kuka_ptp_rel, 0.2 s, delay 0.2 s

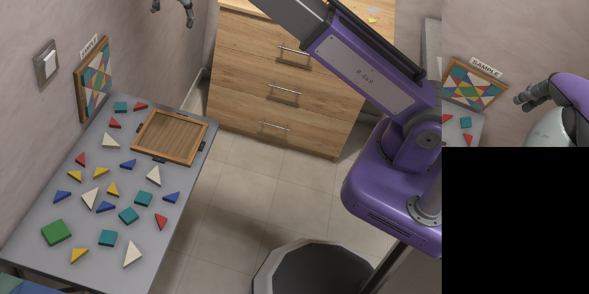R joints -15 115 142 -9 -79 13, 706 159 424, 0 0 -100, 100 1 0, 89, tips 15 -5 122, 24 99 121, 6 100 123, -9 31 79, -18 33 70. Torso joints 699. Base. Camera 115 1016 1071, 29 -62 -73, -84 -53 12

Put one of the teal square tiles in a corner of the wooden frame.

PTP_REL {A1 -2.49, A2 -0.82, A3 -4.7, A4 -0.68, A5 1.17, A6 0.91}
GRIP(58.9)
SET_thumb({thumb_x 0.1, thumb_y 6.5, thumb_z 0.0})
SET_index({index_x 0.0, index_y -4.2, index_z 0.5})
SET_middle({middle_x 1.0, middle_y -6.8, middle_z 0.0})
